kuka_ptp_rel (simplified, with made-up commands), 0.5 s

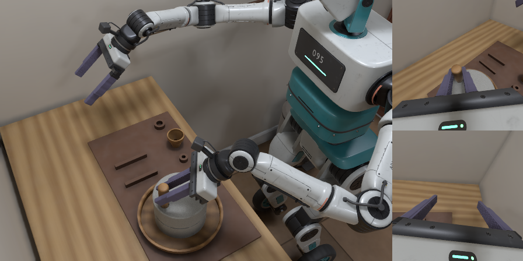R joints 80 34 -59 69 -132 68 31, 762 -286 1079, 74 -2 -67, -3 -100 0, 128. L joints 71 38 -63 91 -124 60 24, 676 131 1017, 67 -33 -67, -44 -90 0, 26. Torso joints 369. Base. Camera 836 663 1869, -29 -61 -74, -91 41 2

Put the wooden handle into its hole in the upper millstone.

R: GRIP(128.0)
L: PTP_REL {A1 0.34, A2 -0.16, A3 0.01, A4 -0.24, A5 0.27, A6 0.39, A7 -0.19}
L: GRIP(54.4)
